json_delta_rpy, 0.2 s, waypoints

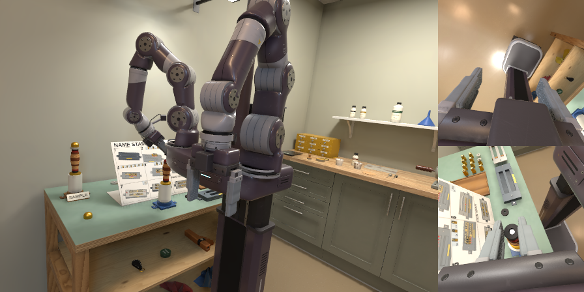R 27 -339 1120, -71 10 -69, 14 99 0, 26. L 275 232 1147, -1 0 -100, 20 -98 0, 94. Base. Camera 627 600 1363, -69 -70 -18, -72 68 10

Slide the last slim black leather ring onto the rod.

{"right": {"position": {"x": 0.1, "y": -0.2, "z": -2.7}, "rotation": {"roll": -0.1, "pitch": -0.1, "yaw": 0.0}, "grip": 0.00}, "left": {"position": {"x": -0.2, "y": 0.2, "z": 0.0}}, "base": {"forward": -0.1, "left": 0.0, "turn_left": 0.0}}
